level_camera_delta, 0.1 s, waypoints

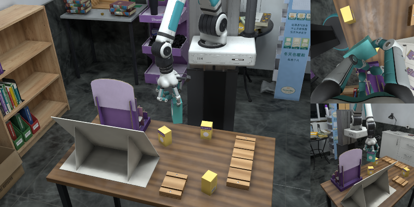R 34 809 1277, 17 99 -3, -98 17 -8, 31, tips 0 17 125, 45 -13 148, 16 22 108, -16 21 108, -45 -12 148. Base. Camera 1035, -3 54 84, 100 6 0

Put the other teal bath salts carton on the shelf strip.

R460480550501559500499t500500500i483502496m500500500r500500500l517502496 B500500500
